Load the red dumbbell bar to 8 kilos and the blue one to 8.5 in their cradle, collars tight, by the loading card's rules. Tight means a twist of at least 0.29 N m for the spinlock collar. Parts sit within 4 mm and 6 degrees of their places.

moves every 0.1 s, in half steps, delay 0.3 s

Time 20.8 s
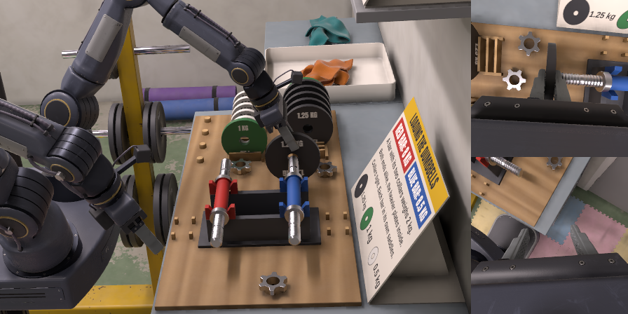C529 R450697534537590523553500415069e358618542 L522722656543590498495500400013e436625678

L498494496
L500494491
L498494483
L496494478
L494494465
L495494453
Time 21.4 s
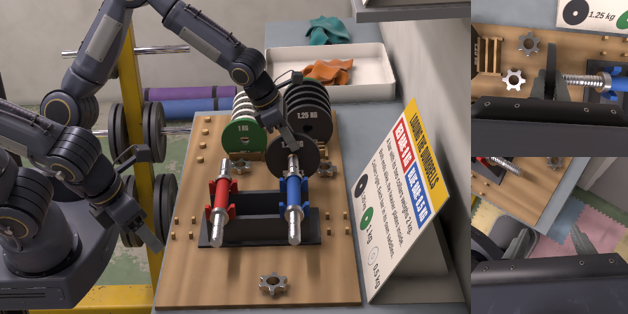C529 R450697534537590523553500415069e358618542 L523722655543590498495500400013e436626678

L494494443
L493494436
L492492437
L492494444
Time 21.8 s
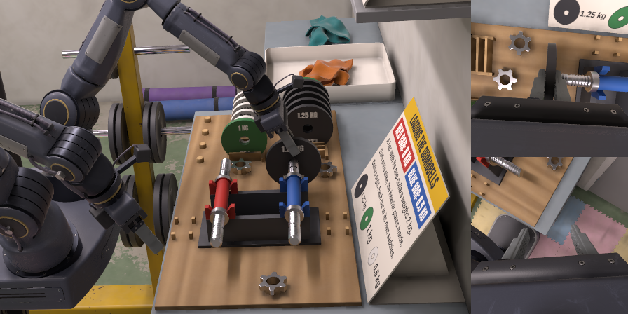C529 R450697534537590523553500415069e358618542 L522722649543590498495500400013e437626674

L495494458
L496502469500500500510
L498500483500500500506
hold
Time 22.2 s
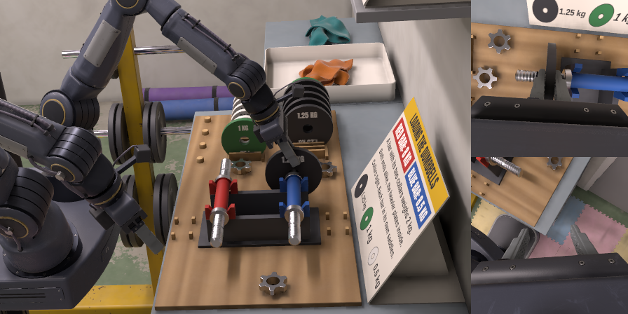C529 R450697534537590523553500415069e358618542 L522722636543590498495500400013e438626666

L497500499499500498500
hold
hold
L497504504
